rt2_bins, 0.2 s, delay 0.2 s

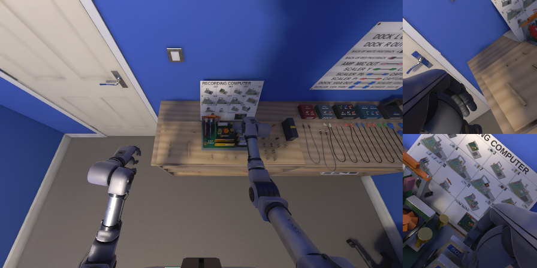R 637 -288 114, 5 1 -100, 100 6 5, 2, tips 15 37 124, 21 55 125, 5 54 125, -12 43 56, -28 40 51. L 393 330 246, 0 0 -100, -100 -3 0, 21, tips 15 -29 125, 22 -65 125, 5 -64 125, -11 -40 66, -27 -37 59. Base. Head 0 66. Camera 220 0 927, 41 0 -91, 0 -100 0

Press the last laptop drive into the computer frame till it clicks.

0 133 126 141 127 125 128 255 128 128 128 128 128 128 128 128 128 128 128 128 128 128 128 128 128 128 128 128 128 200 128 128 128 128 128 128 128 128 128 128 128 128 128 128 128 128 128 128 128 128
